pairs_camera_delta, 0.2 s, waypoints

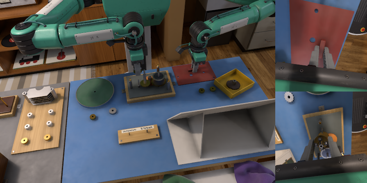R -1 -93 929, 7 65 75, -14 -74 66, 35. L 274 -111 1082, 7 65 76, -14 -75 65, 12. Base. Camera 784, -7 -65 -76

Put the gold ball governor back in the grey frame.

R: position x=+2 y=+13 z=+20 rotation rx=+0.1 ry=+0.0 rz=-0.1 grip=-35 | L: position x=+0 y=+0 z=+0 rotation rx=+0.0 ry=+0.0 rz=+0.0 grip=-12 | base forward=+0 left=+0 turn_left=+0.0
